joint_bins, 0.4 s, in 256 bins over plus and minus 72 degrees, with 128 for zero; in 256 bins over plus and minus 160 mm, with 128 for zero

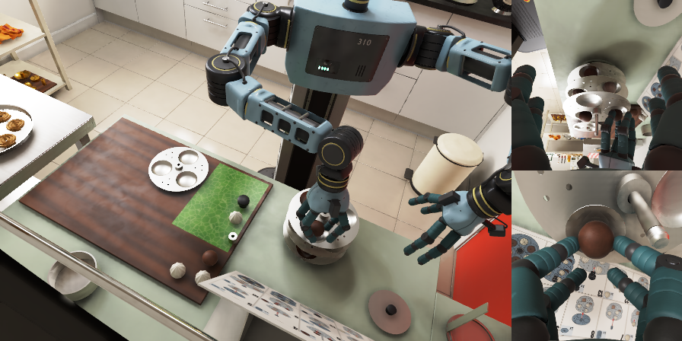R joints 88 17 -86 76 -104 83 139, 579 -33 142, 25 5 -97, -18 98 0, 29, tips 18 -23 131, 19 23 131, -19 19 130, -19 -19 130. L joints 109 34 -115 66 -47 79 9, 566 171 190, -10 -37 -92, 97 -26 0, 112, tips 19 66 131, 19 -66 131, -19 -66 131, -19 66 131. Torso joints 662. Base. Camera 973 -188 776, -65 -1 -76, -12 99 9

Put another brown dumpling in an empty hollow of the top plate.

127 128 128 128 127 127 128 59 128 127 128 128 131 129 128 128 128 128 128 128 128 128 128 128 128 128 128 255 128 128 128 128 128 128 128 128 128 128 128 128 128 128 128 128
